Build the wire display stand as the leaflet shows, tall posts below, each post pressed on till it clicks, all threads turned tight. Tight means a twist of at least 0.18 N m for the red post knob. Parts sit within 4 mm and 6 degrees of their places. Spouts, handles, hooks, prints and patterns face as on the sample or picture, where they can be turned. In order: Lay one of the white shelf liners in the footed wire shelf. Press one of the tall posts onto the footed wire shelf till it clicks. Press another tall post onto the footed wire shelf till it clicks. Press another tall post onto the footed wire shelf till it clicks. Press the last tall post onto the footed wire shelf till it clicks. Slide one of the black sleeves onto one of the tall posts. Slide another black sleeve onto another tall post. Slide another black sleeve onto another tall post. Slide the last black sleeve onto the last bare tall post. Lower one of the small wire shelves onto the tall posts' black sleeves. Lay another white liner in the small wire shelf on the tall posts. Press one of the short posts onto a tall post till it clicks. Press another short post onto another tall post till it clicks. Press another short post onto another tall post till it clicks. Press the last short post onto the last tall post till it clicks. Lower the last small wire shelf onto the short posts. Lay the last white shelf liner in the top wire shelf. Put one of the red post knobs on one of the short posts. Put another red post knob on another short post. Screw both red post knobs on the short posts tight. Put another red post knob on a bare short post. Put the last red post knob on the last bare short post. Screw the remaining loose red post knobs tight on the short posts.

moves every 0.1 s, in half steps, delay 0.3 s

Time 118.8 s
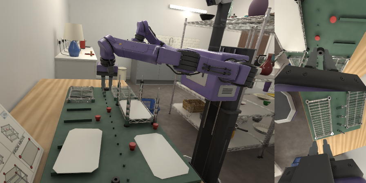C518 R497537541480598494406479472020e548515611 L468563450496598520401500484022e552517421

L560440596500490500500e512460489
L556460574500492500500
L545482551501494498500
L528496527
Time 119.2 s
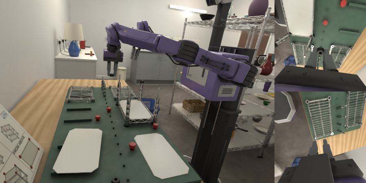C518 R497537541480598494406479472020e548515611 L472549468495598519403499476022e552509427

hold
hold
hold
hold
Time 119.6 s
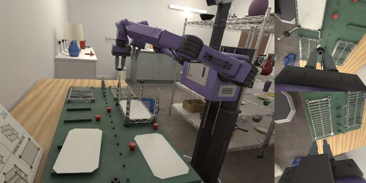C518 R497537541480598494406479472020e548515611 L480544478494598519404500472022e554505425

L500508497
L501516496502500501500
L502524494
L501526496
L501524498
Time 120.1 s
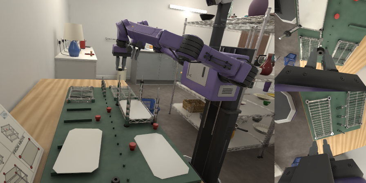C518 R497537541480598494406479472020e548515611 L480545478494598519404500472022e554504424

L500522500
L500518500
L501514498
L501510498
